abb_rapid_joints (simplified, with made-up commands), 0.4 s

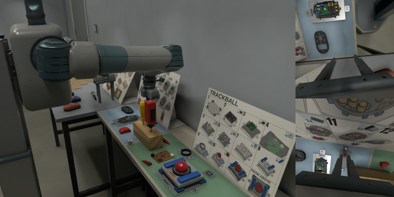R joints 85 -1 -112 83 88 -68 85, 559 105 55, 0 0 -100, 0 -100 0, 17. L joints 71 78 -97 126 -109 72 -36, 410 427 72, 0 0 -100, -100 -4 0, 76. Torso joints 775. Base. Camera -13 -1050 656, 41 84 -36, 89 -45 -3
T_ROB_R: MoveAbsJ [85.2,-0.6,-111.6,82.9,87.7,-68.0,85.0], v10, fine, tool0;
T_ROB_R: g_MoveTo 16.6;
T_ROB_L: MoveAbsJ [70.8,78.1,-96.7,125.9,-109.2,71.9,-36.3], v10, fine, tool0;
T_ROB_L: g_MoveTo 75.5;
Set_torso [774.9];
Set_base [0.0,0.0,0.0];

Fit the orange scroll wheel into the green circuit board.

T_ROB_R: MoveAbsJ [84.8,-0.7,-112.0,82.7,87.1,-67.7,85.1], v20, fine, tool0;
